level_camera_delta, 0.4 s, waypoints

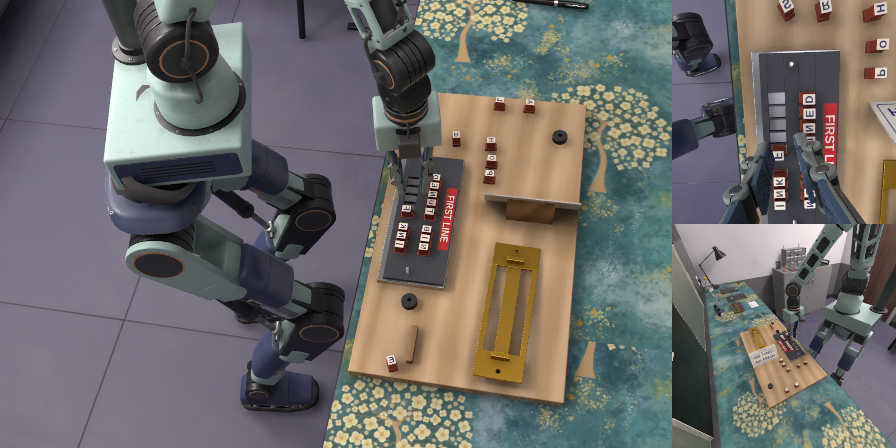R -7 1169 823, 1 100 1, 100 -1 3, 24. Camera 1270, -9 84 54, 99 11 0

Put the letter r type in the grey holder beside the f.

R546484575499403500500
